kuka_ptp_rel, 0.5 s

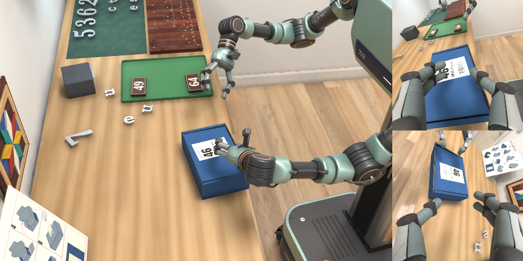R joints 9 37 108 79 -71 -1, 544 -228 996, 45 70 -56, 80 -3 60, 60, tips 0 -39 146, 12 38 147, -12 38 147. L joints 28 -5 79 58 -95 -2, 567 -4 959, 3 -88 -48, -95 12 -28, 46, tips 0 32 145, 12 -30 147, -12 -31 147. Torso joints 728. Base. Camera 924 905 1957, -19 -69 -69, -96 27 0

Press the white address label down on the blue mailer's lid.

R: PTP_REL {A1 0.00, A2 0.12, A3 -0.25, A4 0.24, A5 0.09, A6 -0.22}
R: GRIP(60.6)
L: PTP_REL {A1 -2.48, A2 10.82, A3 8.00, A4 11.34, A5 -3.35, A6 4.57}
L: GRIP(49.9)
